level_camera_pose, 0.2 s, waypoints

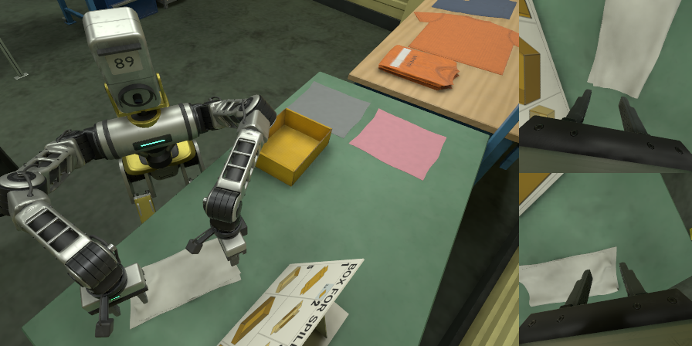R -278 703 211, 0 100 -1, -89 0 -45, 50. L -63 705 342, 0 100 1, -45 -1 89, 50. Base. Camera 1622, 1 76 65, 100 -2 0
R430676303500600499411500455050 L484676335500600501455499589050 B500500500

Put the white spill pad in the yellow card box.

R430676303500600500411500455050 B500500464
